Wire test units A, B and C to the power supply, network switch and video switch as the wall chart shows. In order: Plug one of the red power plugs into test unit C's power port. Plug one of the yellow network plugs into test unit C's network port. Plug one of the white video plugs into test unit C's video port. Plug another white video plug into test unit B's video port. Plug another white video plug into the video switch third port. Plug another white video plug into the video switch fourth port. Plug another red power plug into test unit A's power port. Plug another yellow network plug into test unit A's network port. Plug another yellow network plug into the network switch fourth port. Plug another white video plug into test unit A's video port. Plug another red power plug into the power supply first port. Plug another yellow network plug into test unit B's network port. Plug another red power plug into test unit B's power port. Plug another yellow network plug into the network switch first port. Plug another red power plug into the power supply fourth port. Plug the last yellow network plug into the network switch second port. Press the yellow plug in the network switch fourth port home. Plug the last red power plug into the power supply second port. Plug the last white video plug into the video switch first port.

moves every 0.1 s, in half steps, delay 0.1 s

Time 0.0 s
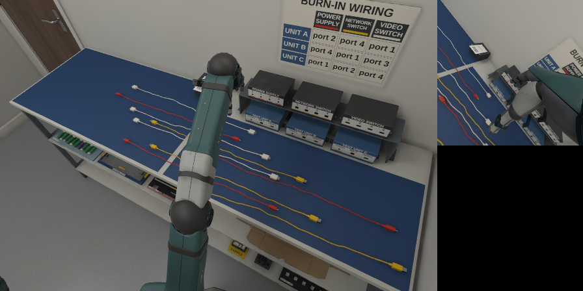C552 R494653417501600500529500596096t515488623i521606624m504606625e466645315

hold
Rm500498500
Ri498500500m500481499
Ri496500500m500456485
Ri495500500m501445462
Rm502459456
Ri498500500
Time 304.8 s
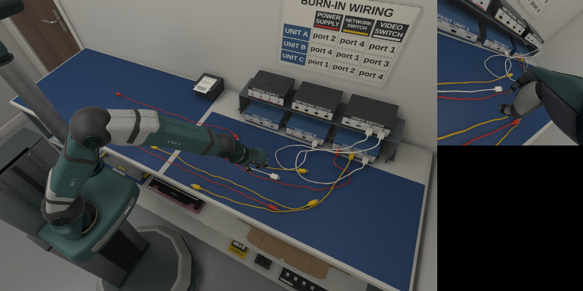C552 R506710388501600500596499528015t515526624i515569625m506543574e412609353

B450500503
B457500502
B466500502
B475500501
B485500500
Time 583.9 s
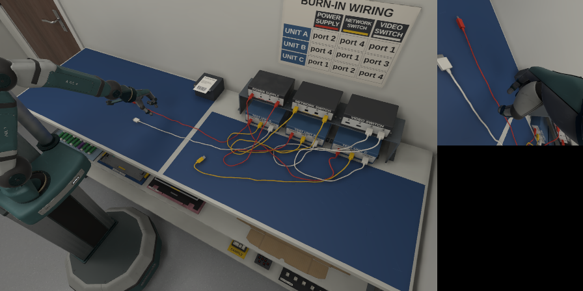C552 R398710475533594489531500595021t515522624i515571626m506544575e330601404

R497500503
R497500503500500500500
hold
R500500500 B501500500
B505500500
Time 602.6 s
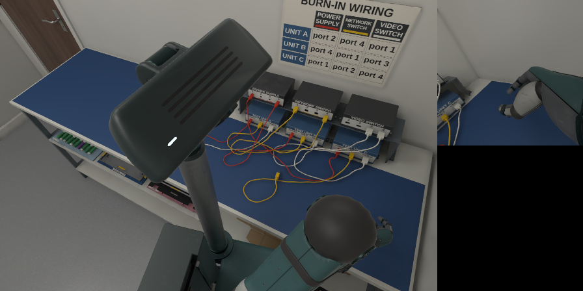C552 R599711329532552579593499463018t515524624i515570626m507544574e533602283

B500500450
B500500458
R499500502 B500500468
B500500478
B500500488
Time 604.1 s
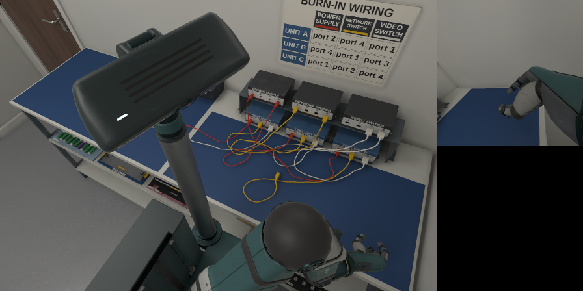C552 R586711318545552572585500447018t515524624i515570626m507544574e512602286

B437500497
B433500497
B431500497
B430500497
R500500500 B430500497
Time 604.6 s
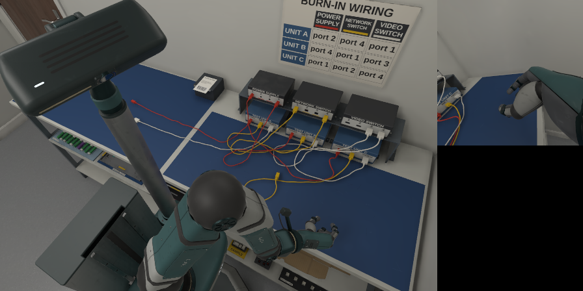C552 R555711334546552572584499446018t515524624i515570626m507544574e482602303

B430500497
B431500497
B434500497
B437500497
B441500498
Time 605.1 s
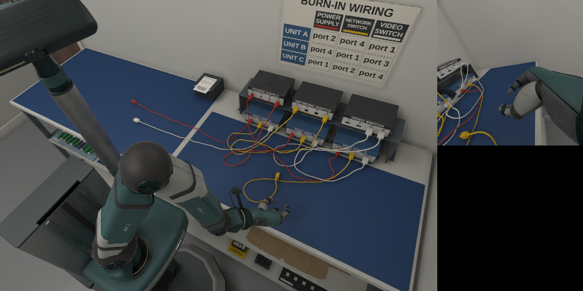C552 R520711353547552572584499445018t515524624i515570626m507544574e443602324

B446500498
B452500498
B458500498
B465500499
B472500499
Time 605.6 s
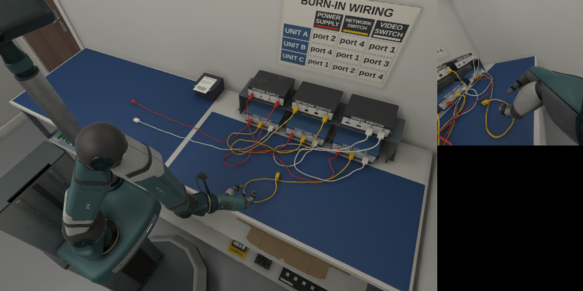C552 R498711365547552571583499445018t515524624i515570626m507544574e424602335

B479500499
B487500499
hold
hold
hold
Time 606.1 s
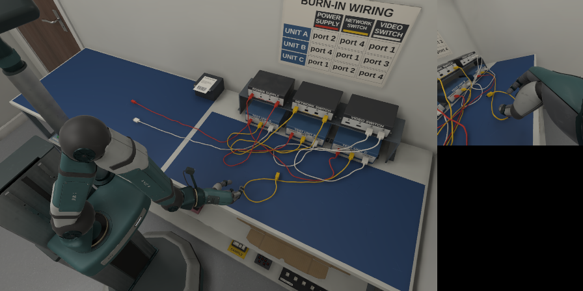C552 R490711369548552571583499444018t515524624i515570626m507544574e415602340

hold
hold
hold
hold
R501498522491492505500i500499500
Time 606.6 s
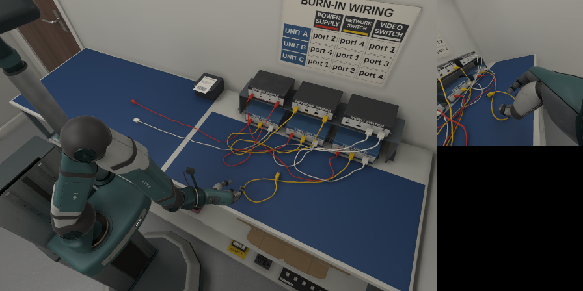C552 R490711369548552571583500445018t515524624i515570626m507544574e416602340

R503496547482482510500
R502496567475474513500
R503494576471470515500
R502494567475474513500
R501494551481480509500
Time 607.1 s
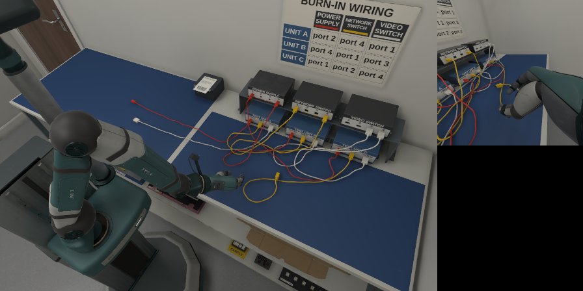C552 R490711382530568567592499460018t515524624i515570626m507544574e410600342

R499498530489488504500
hold
hold
hold
B503500500
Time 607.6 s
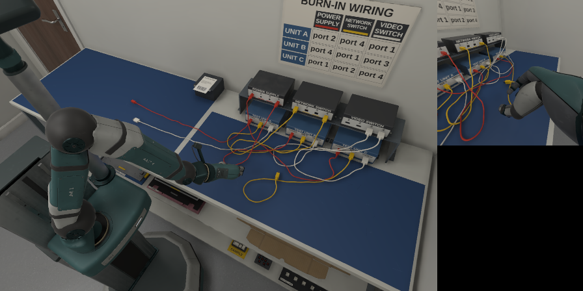C552 R490711389521575563595499469018t515524624i515570626m507544574e408599344

B512500501
R501500498 B526500504
B539500506
B549500508
B556501509
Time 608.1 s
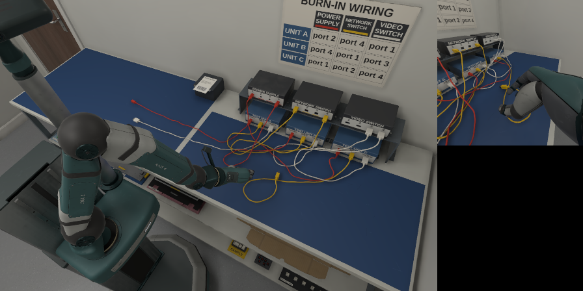C552 R503711382520574564596499470018t515524624i515570626m507544574e422599336

B560501510
B561501508
B558500507
B552500507
B544500507
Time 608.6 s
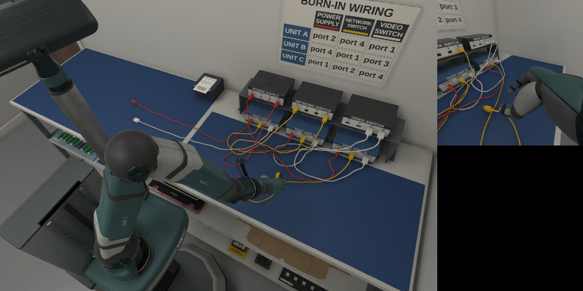C552 R529711371518574564596499474018t515524624i515570626m507544574e449599322

B533500506
B520500503
hold
hold
hold
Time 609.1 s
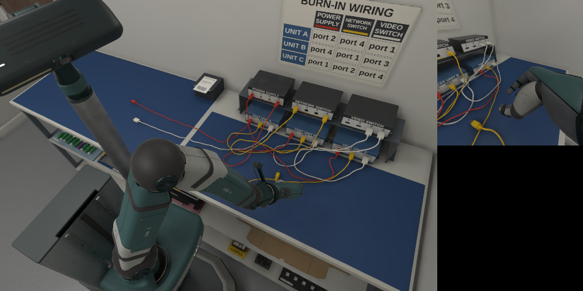C552 R537711369517574565597499475018t515524624i515570626m507544574e458599318

hold
R488528517500496500500
R473552536500490500500
R470560541500488500500
R475552537500490500500
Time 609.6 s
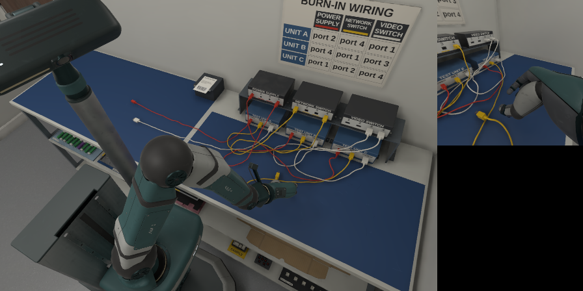C552 R533718373514575565598499479018t515524624i515570626m507544574e461602322

R484530521
R494510508
R497502503
R497500501500500500500
R499502506500498500500
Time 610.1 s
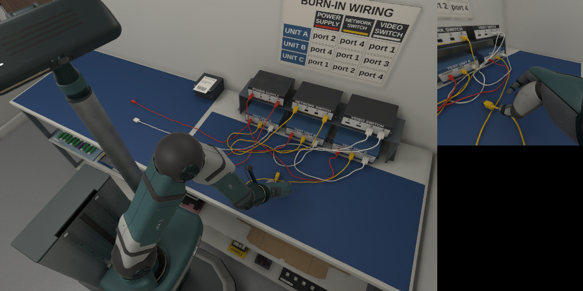C552 R530724377512574566599499483018t515524624i515570626m507544574e466606327

R503512528497494501500
R504524550496488500500
R505532553496488500500
R505534542497492501500
R503530528498494499500
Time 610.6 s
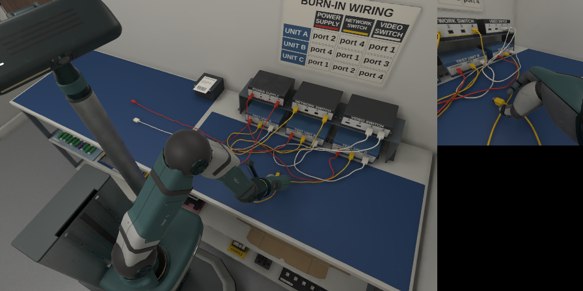C552 R531731388506577564600500491018t515524624i515570626m507544574e470612334

R501524516
R499514508
R499504502
R500500500500500500500
hold
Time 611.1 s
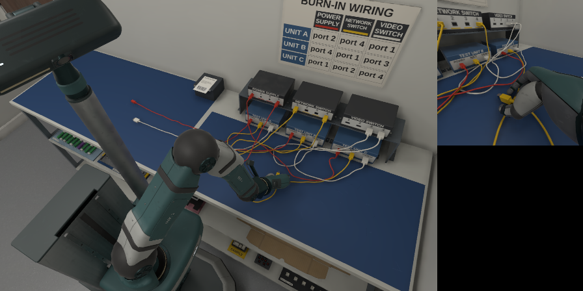C552 R531734390506577564600499492018t515524624i515570626m507544574e472615336

hold
hold
hold
R501500498
hold
hold
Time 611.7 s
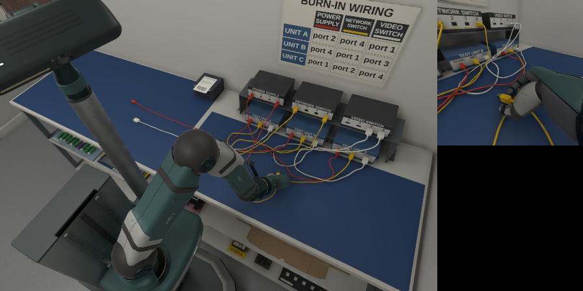C552 R531734390506577564600499492018t515524624i515570626m507544574e472615336

hold
Rt501503501i500494500
hold
Rt500504500i500493499
Rt500505500i500493500
Rt500505500
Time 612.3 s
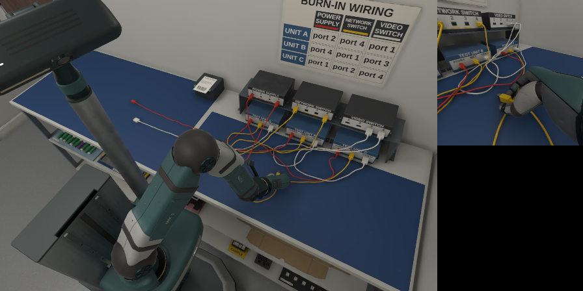C552 R531734390506577564600499492011t515528624i515563625m507544574e472615336

Rt500504500i501495500
Rt500505500i501493500
Rt500501500i500498500
Rt500506498i501493497m500499499
Rt501513495i502487494m500500497
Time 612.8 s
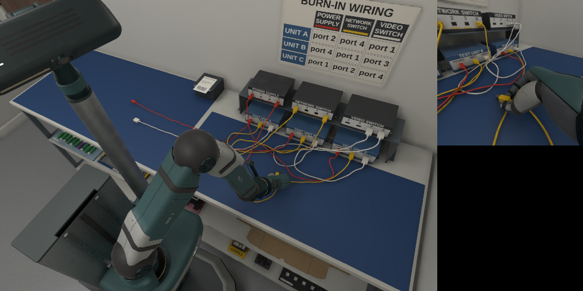C552 R531734390506577564600499492005t515531625i516558627m507544574e472615336

Rt502518494i503483493
Rm500500497
Rm500500497
Rm500500497
Rm500500497
hold
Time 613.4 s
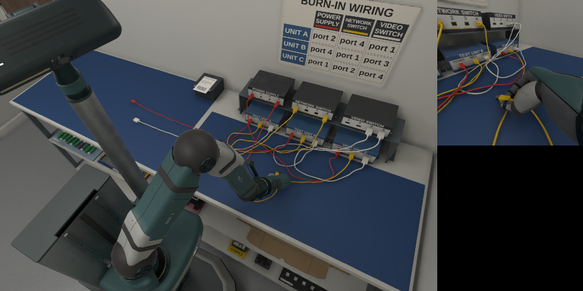C552 R531734390506577564600499492002t515534624i516556625m507544568e472615336

R500488500m500500497
R500468500
R498454499
R498454499t503516495m500500497
R500466500
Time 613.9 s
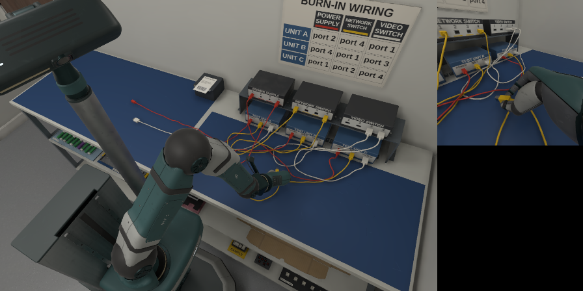C552 R531726390506577564600499492002t515534624i516556625m507544565e467609333

R500484500
hold
hold
R473488512500494500500
R443474525500488500500
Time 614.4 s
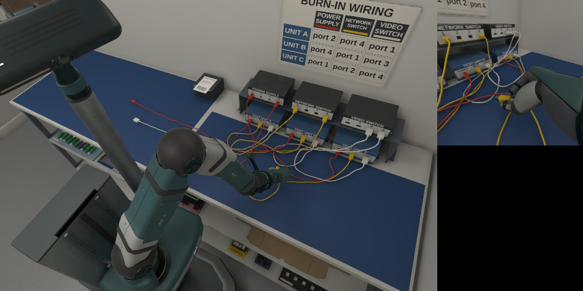C552 R529723391504577564600499494002t515534624i516556625m507544563e465607332

R427464530500486500500
R423464535502484501500
R418470540502482501500
R416476541502482501500
R415484543502482501500
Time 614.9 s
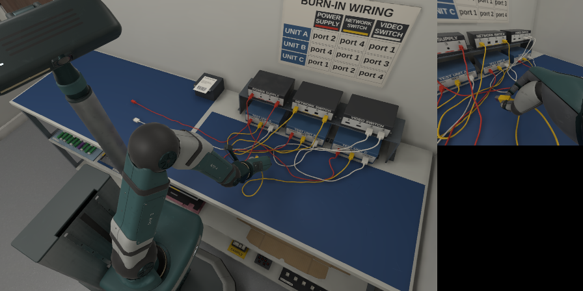C552 R510715399496576564600499507002t515534624i516556625m507544563e454601330

R415492543504482502500
R417500543504482502500
R418504544504482502500
R417506543505482502500
R417508542506482501500
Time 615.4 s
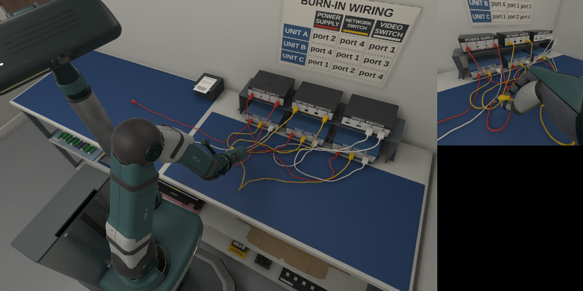C552 R486714411483574565597499525002t515534624i516556625m507544563e445599333

R423514540506484501500
R425522539507486503500
R431530535509488504500
R436536530511490505500
R442542526513492506500
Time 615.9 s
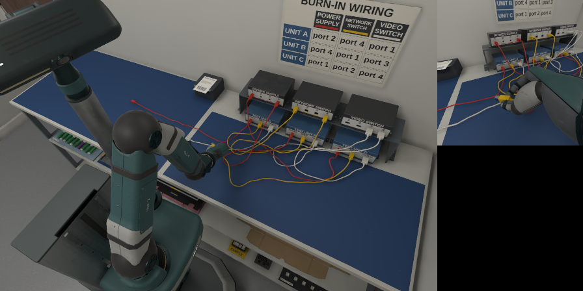C552 R467721420473569568593499538002t515534624i516556625m507544563e443604345

R449544525513492506500
R460546521511494505500
R471544520507496503500
R484542517t504516495i503485494m500501499
R494536513502498501500
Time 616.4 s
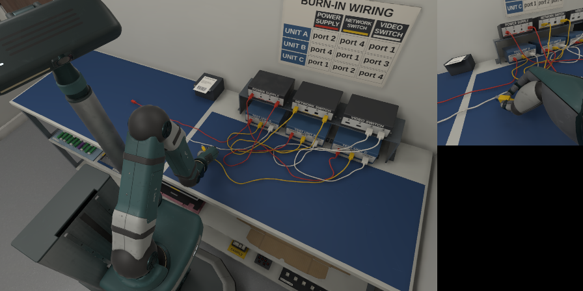C552 R457733426467562571591499542002t515534624i516556625m507545563e444616359

R499520506
R499506502
hold
hold
Rt502512496i501488495
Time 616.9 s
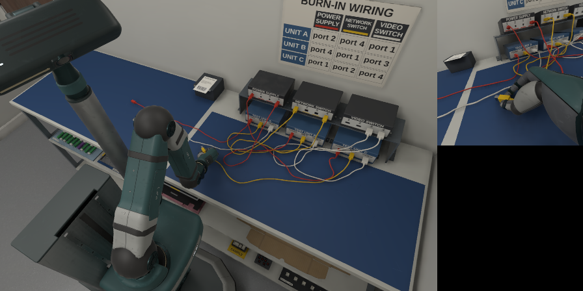C552 R457735427467562572591499542002t516534624i517556625m507545562e444619362

R497498497t501504499i500496499
R495498496t500499500i500501500
R495496498t500497500i500503500
R495488496t500495500i500505500
R498480490t500488500i499514500m500499505
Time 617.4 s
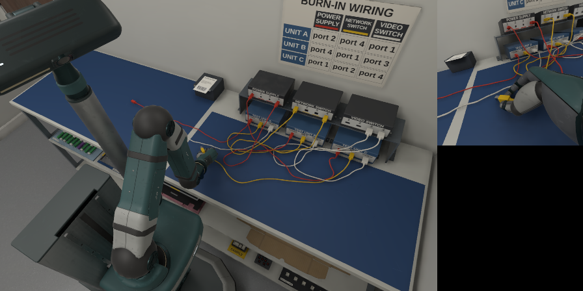C552 R456735427467562571590499543006t516531624i517559626m507545562e444618362

R511474472500504500500t500491500i499511500m500499504
R523472455500508500500t499496500m500499508
R528476447500510500500m500499507
R528486449500510500500i499500500m499500506
R519494469500508500500
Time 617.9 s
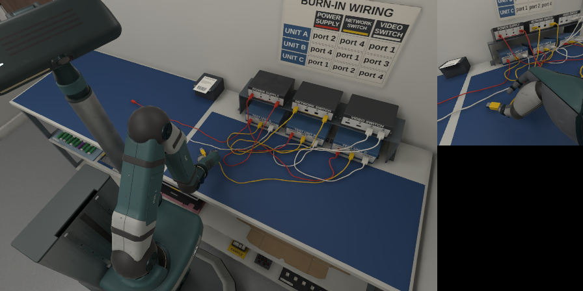C552 R461728417472562573593499537019t515523624i516571626m507543572e445612354

Rm500500502
hold
R500500500m500500501
R498502504500500500500
R487510523500496500500
R476518542502492501500
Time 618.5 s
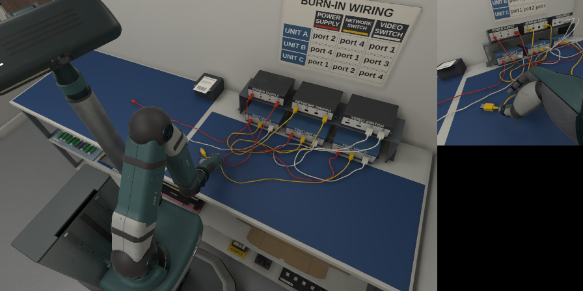C552 R463728415473561574594499535019t515523624i515571626m506543574e446611353

R472526547502490501500
R475528541502492501500
R483526527500494500500
R492522514
R498514505
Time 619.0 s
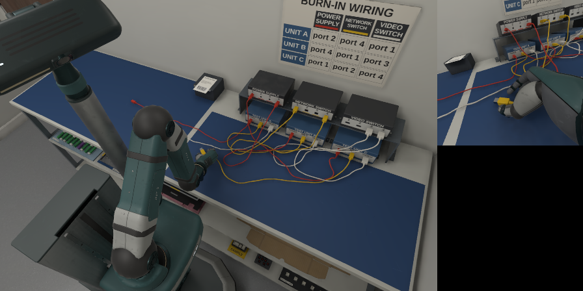C552 R457735425467561572591499542019t515523624i515571626m506543574e444618361

hold
R498504499500500500500
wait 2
Rt499504500i500494499
Ri500494500
hold
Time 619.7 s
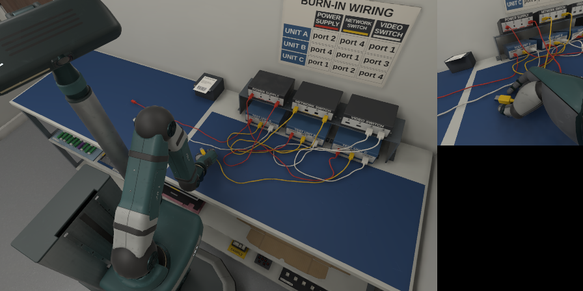C552 R456736426467560573591499542017t516524624i515569625m506543574e444620363

Rt499505500i500495500
Ri500493500
Rt499505500
Rt499505500i501492499
Rt499505500i501490499
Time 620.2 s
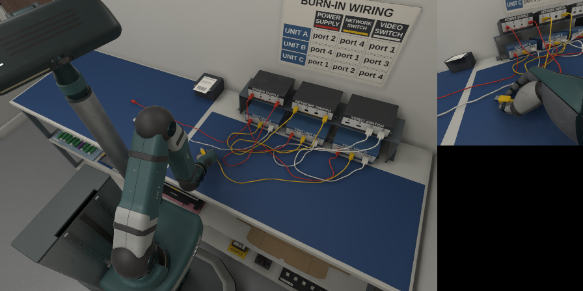C552 R456736426467560573591499542010t516529625i515565627m506543574e445620363

Rt499505500
Rt499503499i500496499
Rt499511497i501488496m500500498
Rt500518494i503481493m500500497
Rt500520493i503480492m500500497
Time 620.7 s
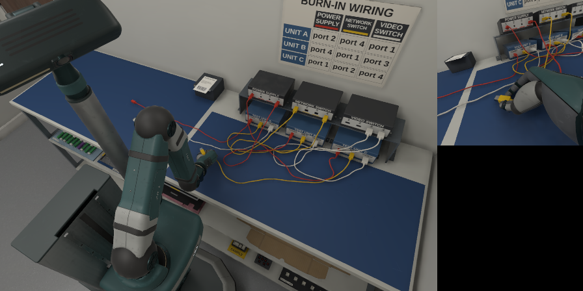C552 R456736426467560573591499542004t517532625i516559626m506544574e444620363

Rm500500497
R500498500m500500497
R500472500m500500497
R503440499t500517495i503483494m500500497
R517414497500504500500t500511497i502488496m500500497
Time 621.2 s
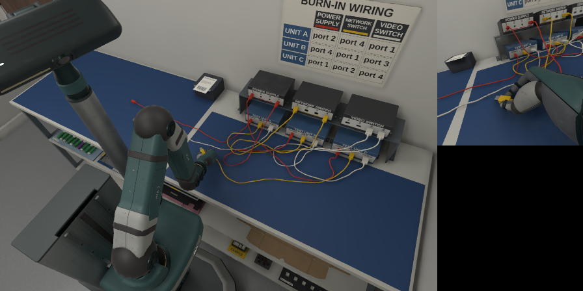C552 R456734426467561572591499542003t516533625i516558626m506544569e444618361

R538404498500508500500t500510497i502490497m500500497
R574424501499516502500m500500497
R605450501498522504500m500500497
R621464500499524502500t501511497i502489496
R625466495499524502500t501513497i502487496m500501498
